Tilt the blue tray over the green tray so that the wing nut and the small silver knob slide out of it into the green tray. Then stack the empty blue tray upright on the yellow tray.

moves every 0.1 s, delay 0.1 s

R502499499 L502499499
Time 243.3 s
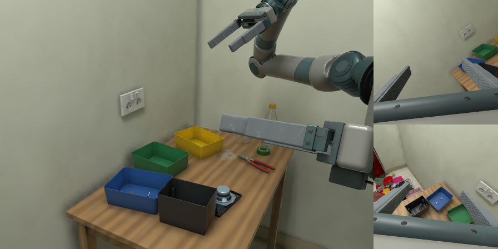C522 R526527483423554467463504593128e582553563 L525544357427511567564542564128e598616298

R502497499 L502497499
R502491499e500492500 L501491499e500492501
R501482499e500484500 L501483499e500484501
R501474500e500476500 L501475500e500476501
R502469500e502469501 L502469500e497471499
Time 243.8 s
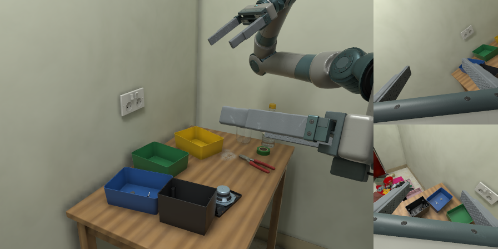C522 R526523483423554466463504593128e582550563 L524540357427511567564542564128e598614298

R502468499e503468502 L502468499e497470499
R502469499e502469501 L502470499e498471499
R502471499e500472500 L502472499e499473500
R502472499e500474500 L501472499e499474500
R501474499e500476500 L501473499e500475501
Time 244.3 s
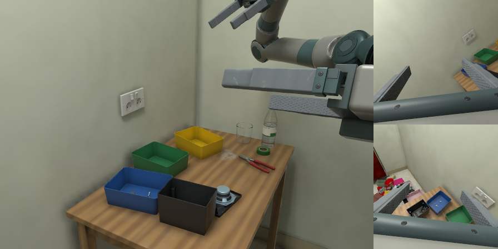C522 R526510483423554467463504593128e583536563 L525527357427511567564542564128e597601297

R501473499e500475500 L501473499e500475501
R502475499e499477499 L502475500e502476501
R502480499e496484498 L502480500e505481502
R502489499 Le505489502
hold
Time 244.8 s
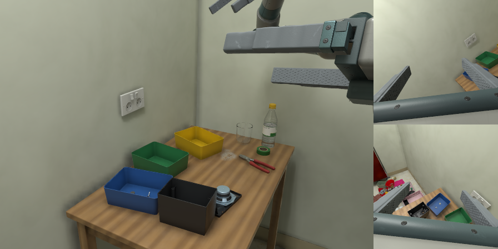C522 R526500483423554467463504593128e583526563 L525517357427511567564542564128e597590298

L501499499
hold
hold
hold
R491505498
R479514496500500500494
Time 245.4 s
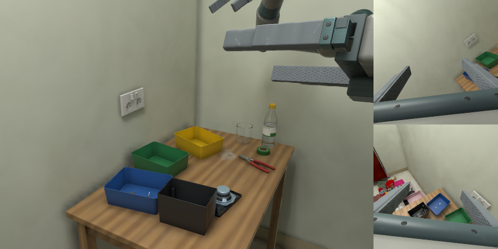C522 R526500483423554467463504593128e582525563 L524516357427511567564542564128e598589298

R466527492
R458536489500500500493
R456543487
R457547485500500501492
R460550483500502501500
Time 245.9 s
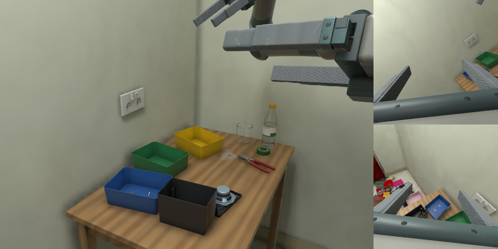C522 R511512480424555466462505593115e579535560 L524516357427511567564542564128e598589298

R462552482501503500490
R464553482501506498500
R466555481502508496490
R468556481502510496500
R470556481502511495490
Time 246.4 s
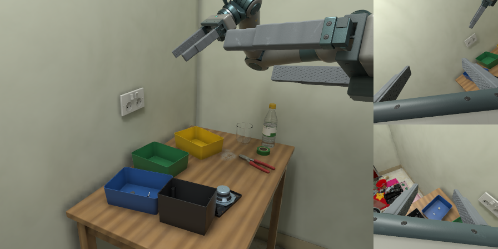C522 R493536473423557472468504595087e575544555 L525516357426511567564542564128e598589298

R472558481502511495500
R473558481503511495490
R475559480503512495500
R476559480503512495491
R477560481502512495500
